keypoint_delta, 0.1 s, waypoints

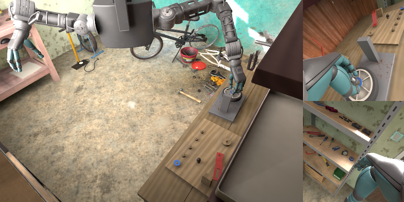R -562 479 757, 12 99 -8, -49 -1 -87, 96, tips 15 -12 123, 21 106 124, 4 106 125, -13 107 122. L 418 790 868, -1 100 1, -30 -1 95, 24, tips 15 -27 124, 24 -67 125, 6 -66 125, -10 -40 66. Base. Camera 882, -4 70 71, 100 6 0

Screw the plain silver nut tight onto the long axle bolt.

R500500500 L501500501495500495507499500t500500500i500500500m499500500r500500499 B501500500
